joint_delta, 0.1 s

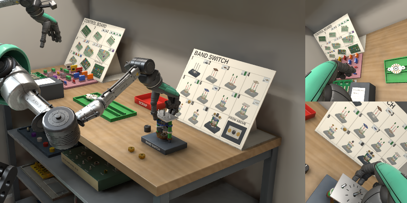R joints -39 56 74 105 67 -78 9, 334 -643 960, 0 0 -100, 87 -49 0, 56, tips 15 11 124, 24 83 125, 6 83 126, -10 40 66, -21 39 60. L joints 121 13 -81 90 -105 95 -105, 506 -67 1127, 0 0 -100, -100 0 0, 96, tips 15 12 123, 21 -106 124, 4 -106 125, -13 -107 122, -28 -104 102. Torso joints 211. Base. Camera -989 -1151 1525, 87 36 -34, 39 -92 1

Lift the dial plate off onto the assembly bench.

R500497500502497501501481t500505500i499498500m500497499r500500499l500500499 L500500500501500500500500 B500500500
